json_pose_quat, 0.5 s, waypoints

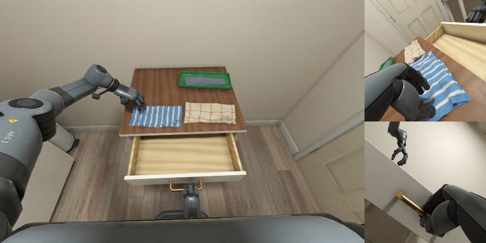R 268 -31 713, 76 -1 -65, 65 0 76, 0, tips 16 43 121, 24 56 124, 6 55 124, -14 61 120. L 642 233 860, 0 -3 -100, 4 100 -3, 34, tips 17 -22 123, 26 -72 125, 6 -72 125, -15 -72 121. Base. Head -2 54. Camera 126 -2 1440, 59 -2 -81, -3 -100 0
{"right": {"position": [0.268, -0.031, 0.713], "rotation": [0.300, 0.643, 0.641, 0.294], "gripper": 0.000, "thumb": [0.016, 0.043, 0.121], "index": [0.024, 0.056, 0.124], "middle": [0.006, 0.055, 0.124], "ring": [-0.014, 0.061, 0.120]}, "left": {"position": [0.642, 0.233, 0.860], "rotation": [0.001, 0.022, 1.000, -0.017], "gripper": 0.034, "thumb": [0.017, -0.022, 0.123], "index": [0.026, -0.072, 0.125], "middle": [0.006, -0.072, 0.125], "ring": [-0.015, -0.072, 0.121]}, "base": [0.000, 0.000, 0.000], "head": [-0.029, 0.942]}

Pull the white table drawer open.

{"right": {"position": [0.249, -0.029, 0.717], "rotation": [0.302, 0.641, 0.640, 0.296], "thumb": [0.021, 0.068, 0.109], "index": [0.023, 0.040, 0.117], "middle": [0.006, 0.048, 0.120], "ring": [-0.014, 0.058, 0.119]}, "left": {"position": [0.641, 0.233, 0.861], "rotation": [0.001, 0.022, 1.000, -0.018], "thumb": [0.017, -0.022, 0.124], "ring": [-0.015, -0.073, 0.121]}, "head": [-0.031, 0.943]}
